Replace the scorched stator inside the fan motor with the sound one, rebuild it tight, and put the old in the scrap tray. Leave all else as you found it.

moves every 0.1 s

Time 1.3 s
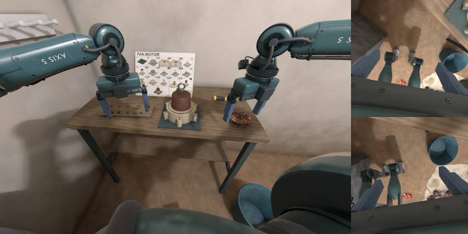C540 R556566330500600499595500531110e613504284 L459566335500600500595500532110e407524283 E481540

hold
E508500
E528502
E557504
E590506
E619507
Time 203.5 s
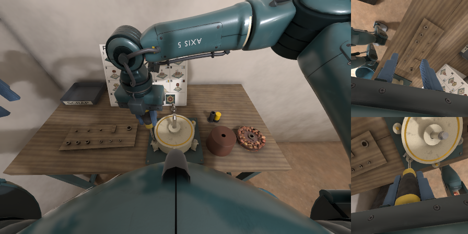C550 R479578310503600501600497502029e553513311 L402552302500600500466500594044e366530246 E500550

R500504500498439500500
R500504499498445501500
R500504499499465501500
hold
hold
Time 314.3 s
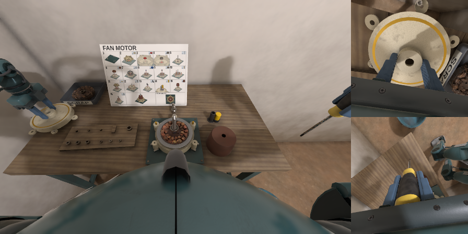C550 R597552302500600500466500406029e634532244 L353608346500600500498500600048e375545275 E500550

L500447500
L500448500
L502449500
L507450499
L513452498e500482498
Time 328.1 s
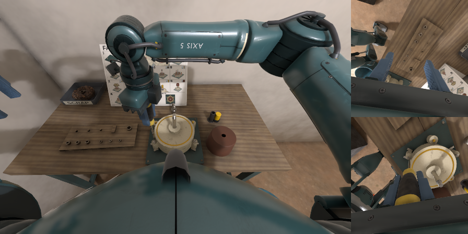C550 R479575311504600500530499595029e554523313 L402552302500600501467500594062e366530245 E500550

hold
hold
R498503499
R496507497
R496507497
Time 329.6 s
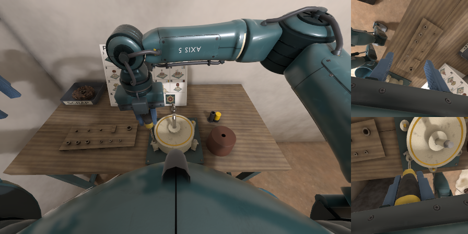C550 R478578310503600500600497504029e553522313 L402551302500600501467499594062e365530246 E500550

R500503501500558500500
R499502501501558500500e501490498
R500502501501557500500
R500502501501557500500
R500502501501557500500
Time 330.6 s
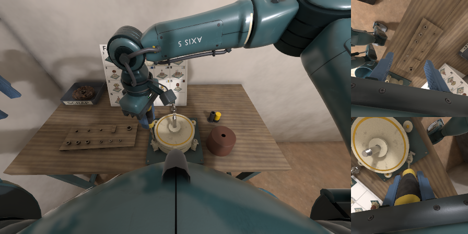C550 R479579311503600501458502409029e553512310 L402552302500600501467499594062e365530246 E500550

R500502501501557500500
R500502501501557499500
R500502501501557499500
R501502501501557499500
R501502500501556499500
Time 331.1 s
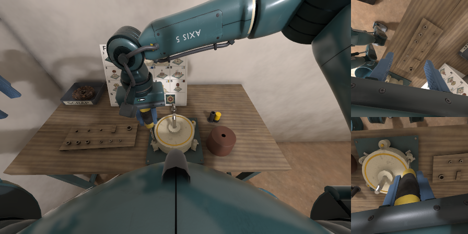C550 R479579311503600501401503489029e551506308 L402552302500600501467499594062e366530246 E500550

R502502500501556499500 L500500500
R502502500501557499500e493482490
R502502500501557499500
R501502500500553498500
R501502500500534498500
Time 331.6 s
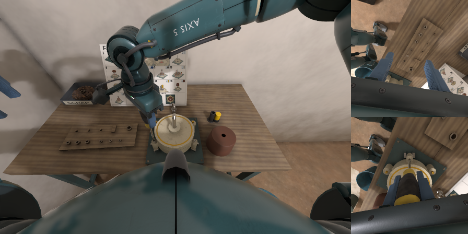C550 R479579311503600501435502576029e549497303 L402551302500600501467499594062e366530246 E500550

hold
R502502500500502499500
hold
R501501500
R501498501499499500500
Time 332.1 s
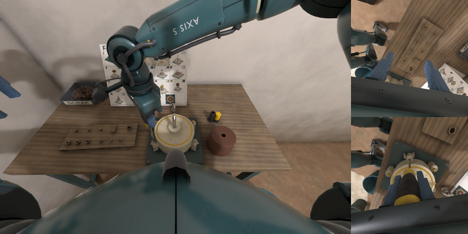C550 R479579311503600501439501579029e548496303 L402551302500600501467499594062e366530246 E500550

R500495501499495501500
R500495501499476501500
R499497501499454501500
R499499501499443500500
R499500501500441500500
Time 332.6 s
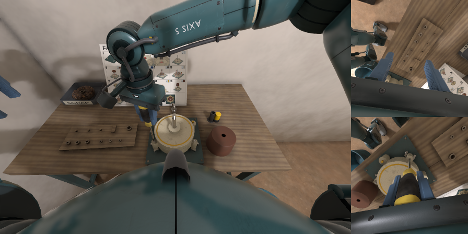C550 R479577311503600498407503536029e551501306 L402551302500600501467499594062e366530246 E500550

R499500500500440501500
R499500500499440501500
R499500500499440500500
R499500500500440500500
R499500499500440500500e499509503
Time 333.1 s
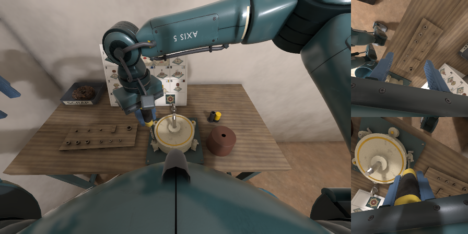C550 R478577311505600499432503427029e551510309 L402551302500600501467499594062e366530246 E500550

R500500499500440500500
R499500498499440500500
R500499498499440500500
R500499499499440501500
R500500499499440501500
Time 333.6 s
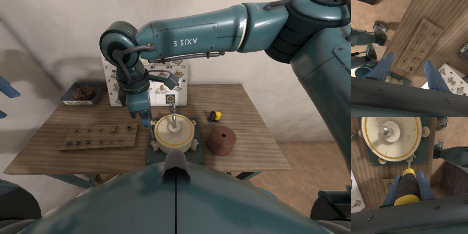C550 R478577311505600502533500406029e551515311 L402551302500600501467499594062e366530246 E500550

R500500499499440500500e502506502
R501500499500440500500
R501500498500440500500
R501500499499440500500
R501499500499440500500
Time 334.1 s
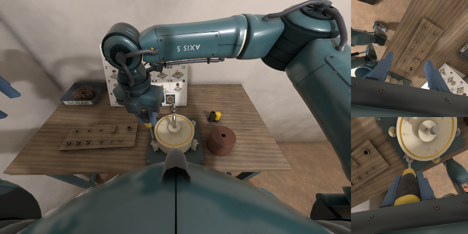C550 R478577310504600503597497474029e552519312 L402551302500600501467499594062e366530246 E500550

R501499500499440500500
R501500499499440500500
R501500500499444500500
R501502500500464500500
R500504500500486500500
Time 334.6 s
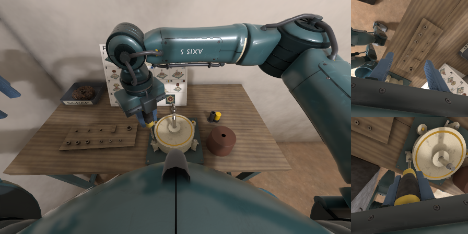C550 R479577310502600502577497563029e554524313 L402551302500600501467499594062e366530246 E500550

R500505500
R500505500500504500500e502499500
R500503500500524500500e500494499
R499502500500546500500
R499502500501558500500
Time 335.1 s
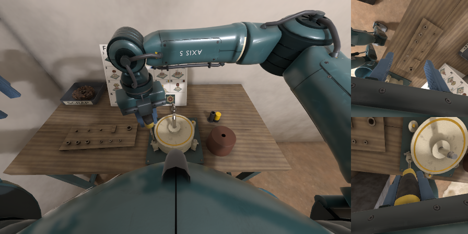C550 R479579310502600502593497538029e554523313 L402551302500600501467499594062e366530246 E500550

R499502500501560499500
R499502500501561499500
R499502501501561500500
R500502501501561500500
R500502502500561499500
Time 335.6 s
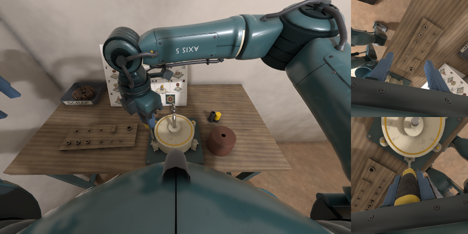C550 R478579310504600502570499428029e552519312 L402551302500600501467499594062e366530246 E500550

R500502502500561499500
R500502501501561499500
R500502501501561499500
R501502501501561499500e498489497
R501502501500561499500
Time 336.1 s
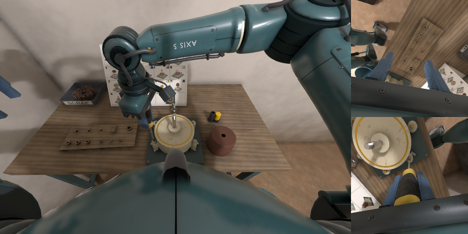C550 R478579311505600500470502405029e551515311 L402551302500600501467499594062e366530246 E500550

R501502501500561499500
R501503501500561499500
R502503501500561499500
R502503500500561500500
R502503500500561500500e500485494
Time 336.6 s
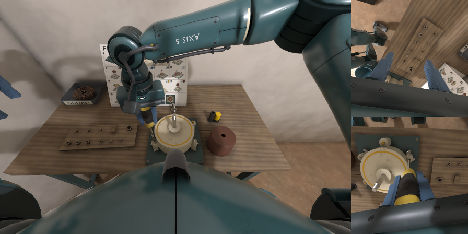C550 R479579312503600499402503482029e552510309 L402552302500600501467499594062e365530246 E500550

R501503499500561499500
R500503499500561499500
R500503499500561499500
R500503499500557500500
R500503499500537500500
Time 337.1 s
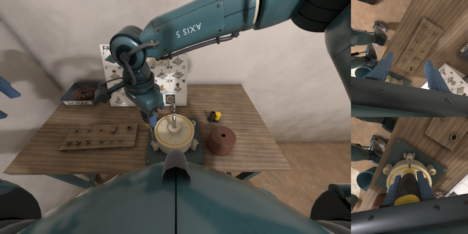C550 R479579312502600499434502575029e550501306 L402551302500600501467499594062e365530246 E500550

R500503499500515500500
hold
hold
R500499500
R499496499500496501500
R499495500500476501500
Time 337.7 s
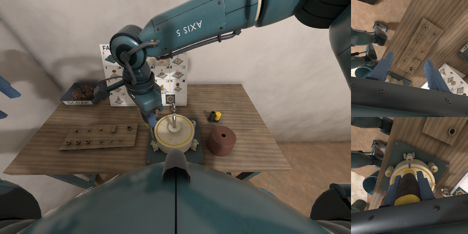C550 R479578311502600499437502578029e551500305 L402551302500600501467499594062e366530245 E500550

R499497500500454500500
R499499501500443500500
R499500501500441500500
R500500501500441500500
R499500500500440500500
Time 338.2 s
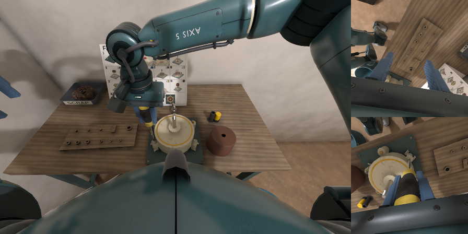C550 R479578311504600499400503494029e551507308 L402551302500600501467499594062e366530246 E500550

R499499500499440500500
R499500499499440500500
R499500499499440501500e499509503
R499500499500440501500
R500500499500440500500
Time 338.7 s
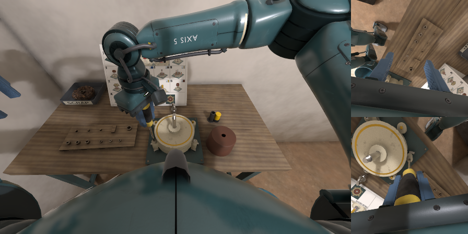C550 R478577311505600499449502414029e551513310 L402551302500600501467499594062e366530246 E500550

R500500498499440500500
R500499498499440500500
R500499499499440500500
R501500500500440500500
R501500499499440501500
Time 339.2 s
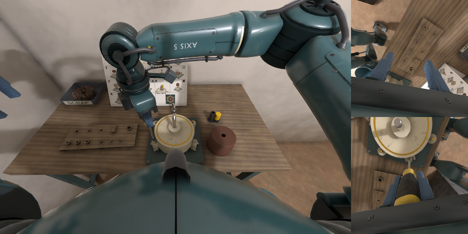C550 R478577310505600502561498421029e551519312 L402551302500600501467499594062e366530246 E500550

R501500499499440501500e503504501
R500500499499440500500
R501500499500440500500
R501500499500440500500
R501499500499440500500
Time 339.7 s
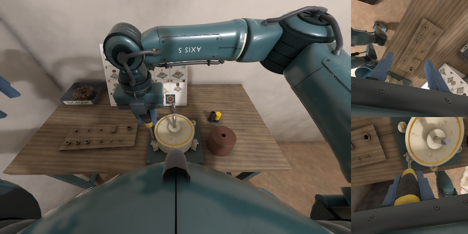C550 R478577310503600503600497506029e553522313 L402551302500600501467499594062e366530246 E500550

R501500501499444500500
R501502501500464500500
R500504500500486500500
R500504499500497500500
R500504500500504500500
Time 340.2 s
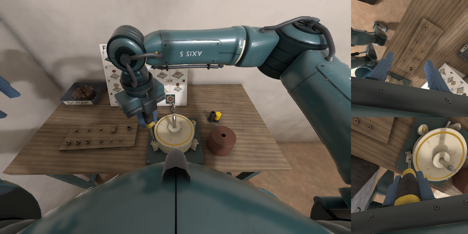C550 R479578310502600502576497565029e554525313 L402551302500600501467499594062e366530246 E500550

R500503500500524500500
R499502500500546500500
R499502500500558500500
R499502500500560500500
R499502500501561499500
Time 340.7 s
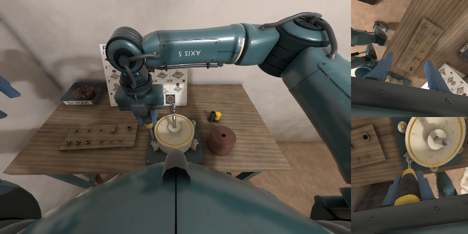C550 R478579310503600503600497496029e553523313 L402551302500600501467499594062e366530246 E500550

R499502500501561499500
R499502501500561499500e497491498
R500503501500561500500
R500503501501561499500
R500503501501561499500
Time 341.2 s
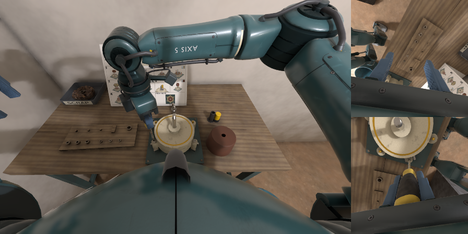C550 R478579311505600502553499415029e551519312 L402551302500600501467499594062e366530246 E500550

R500503501500561499500
R501503501500561499500
R501503501501561499500
R501503501501561499500
R501503501500561500500
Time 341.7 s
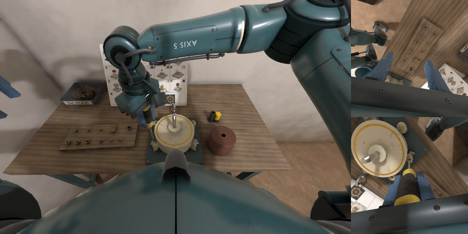C550 R478579311505600500450502414029e551515311 L402551302500600501467499594062e366530246 E500550

R501503500500561500500
R501503500500561499500e500487496
R501503500500561499500
R501503499500561500500
R501503499501561500500
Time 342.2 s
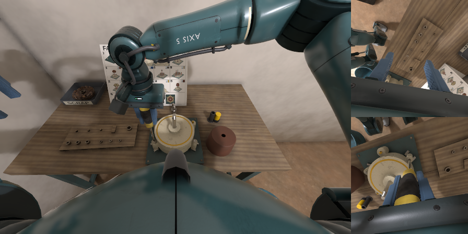C550 R479579312503600498400503504029e552508309 L402551302500600501467499594062e366530246 E500550

R500503499500561500500
R500503499500557500500
R500503499500537500500
R500503500500515500500
R499503500
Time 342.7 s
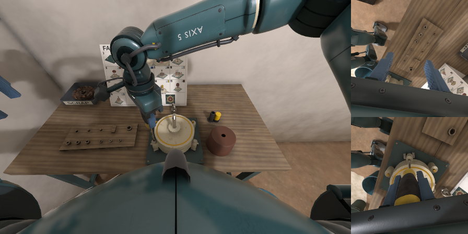C550 R479579311502600500438501578029e551503307 L402551302500600501467499594062e365530246 E500550

hold
hold
R500499500
R499496500500496501500
R499495500500476501500
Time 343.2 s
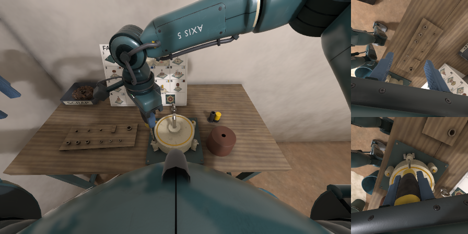C550 R479579311502600500437501578029e551503306 L402551302500600501467499594062e366530245 E500550

R499497500499454500500
R500499501499443500500
R499500501500441500500
R499500500500440501500
R499500499500440500500
